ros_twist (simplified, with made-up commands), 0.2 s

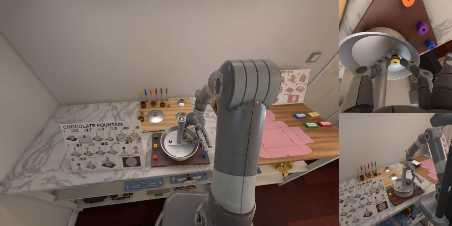R 465 58 114, -32 20 -92, -61 -79 4, 23, tips 0 -25 176, 30 124 158, 0 21 179, -30 123 158. Base. Camera 21 160 781, 70 3 -71, 4 -100 0

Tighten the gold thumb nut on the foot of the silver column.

twist: {linear: {x: 0.000, y: 0.000, z: 0.000}, angular: {x: 0.00, y: 0.00, z: 0.00}}
gripper: {position: 0.006}
thumb: {thumb_x: 0.000, thumb_y: 0.089, thumb_z: -0.051}
index: {index_x: 0.000, index_y: -0.021, index_z: 0.016}
middle: {middle_x: 0.000, middle_y: -0.123, middle_z: -0.094}
ring: {ring_x: 0.000, ring_y: -0.028, ring_z: 0.024}
cmd_vel: {linear: {x: 0.000, y: 0.000}, angular: {z: 0.00}}
